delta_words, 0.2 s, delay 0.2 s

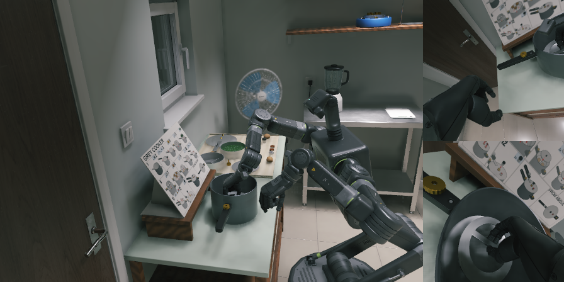R 42 845 1339, 10 99 -1, -97 10 24, 9, tips 15 35 124, 24 59 125, 5 59 125, -10 43 56, -22 42 51. L 168 708 1048, 0 100 0, 99 0 11, 19, tips 15 -23 125, 15 -70 125, 6 -43 75, -10 -40 66, -22 -39 60. Base. Camera 911, -3 38 92, 100 7 0

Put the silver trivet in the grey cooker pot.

R right 1 down 38 tipaway 0 close 9t502519492i498490496m500489495r500500500l500500500 L right 0 open 1t500500500i500500501m500500500r500500501l500499500 B500500500
